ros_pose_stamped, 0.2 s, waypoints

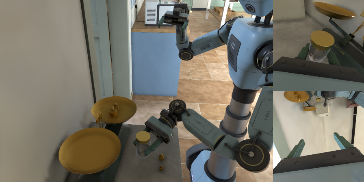R 385 -54 415, 27 95 -18, -96 26 -10, 99. L 485 380 80, 66 66 -38, 70 -71 -2, 55. Camera 448 931 670, 9 -85 -53, -100 -10 -1
right_pose: {position: {x: 0.3853, y: -0.0539, z: 0.4149}, orientation: {x: -0.492, y: 0.589, z: 0.361, w: 0.530}}
right_gripper: {position: 0.0989}
left_pose: {position: {x: 0.4851, y: 0.3795, z: 0.0804}, orientation: {x: -0.770, y: -0.307, z: -0.513, w: 0.221}}
left_gripper: {position: 0.0552}

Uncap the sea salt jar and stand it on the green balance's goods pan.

right_pose: {position: {x: 0.3862, y: -0.0353, z: 0.4053}, orientation: {x: -0.450, y: 0.652, z: 0.386, w: 0.472}}
right_gripper: {position: 0.0800}
left_pose: {position: {x: 0.4819, y: 0.3734, z: 0.0836}, orientation: {x: -0.786, y: -0.277, z: -0.512, w: 0.205}}
left_gripper: {position: 0.0454}
